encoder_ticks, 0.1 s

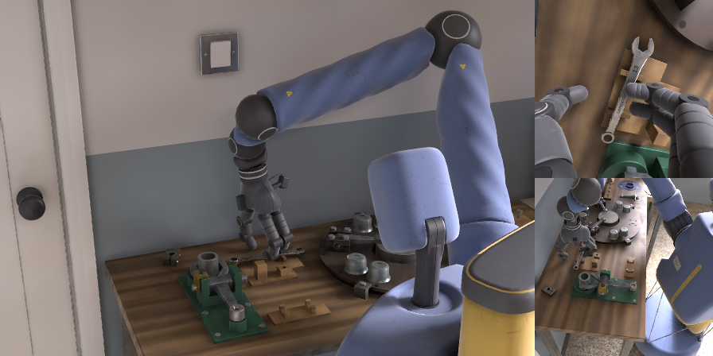R joints 148 29 -128 119 -72 45 -5, 592 -186 24, -11 -11 -99, -98 16 9, 57, tips 0 -65 171, 15 10 158, -15 19 161. Torso joints 314. Camera -588 951 877, 67 -64 -38, -70 -72 -1
3732,2381,592,3403,1229,2560,1990,57,0,-65,171,15,10,158,-15,19,161,314

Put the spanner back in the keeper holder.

3740,2376,592,3390,1215,2585,1971,49,0,-35,166,15,43,174,-15,43,174,314
